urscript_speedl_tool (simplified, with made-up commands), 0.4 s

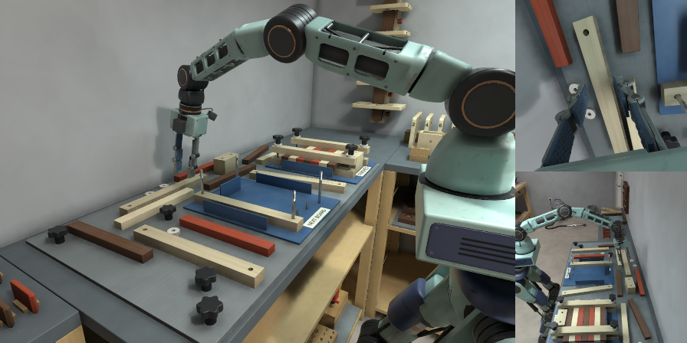R -228 314 959, -18 98 11, 84 21 -50, 44. Base. Camera 401, 0 32 95, 100 0 0

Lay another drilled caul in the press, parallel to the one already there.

speedl(in_tool([0.000, -0.001, 0.096, 0.01, 0.00, 0.00]), a=5)
rq_move(173)
set_base([0.000, 0.000, 0.000])
